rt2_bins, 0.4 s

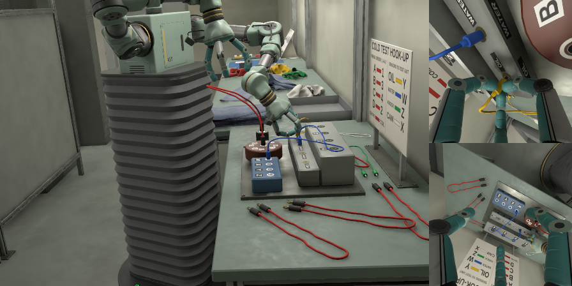R 476 -292 366, 26 -4 -97, -32 94 -13, 100, tips 0 -58 147, 50 29 147, -50 29 146. L 567 44 94, 56 25 -79, -72 -32 -61, 10, tips 0 12 131, 13 -6 132, -12 -6 132. Base. Camera 1077 -1469 561, -47 83 -29, 88 47 -8

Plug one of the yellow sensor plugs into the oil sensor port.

0 128 128 128 128 128 128 75 128 128 128 128 128 128 128 128 128 127 127 125 123 144 128 255 128 128 128 128 128 128 128 128 128 128 128 128
